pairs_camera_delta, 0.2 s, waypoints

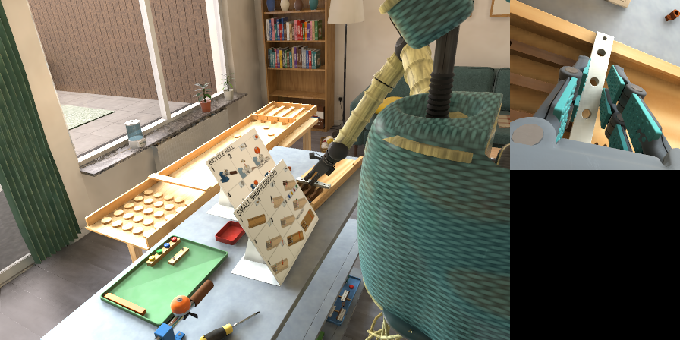R 265 38 1810, -39 53 75, 57 -50 65, 23. Base. Camera 928, -8 -89 -44

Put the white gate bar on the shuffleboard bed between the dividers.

position x=+2 y=+3 z=+3 rotation rx=-3.7 ry=-1.1 rz=+2.8 grip=-23 | base forward=+0 left=+0 turn_left=+0.0
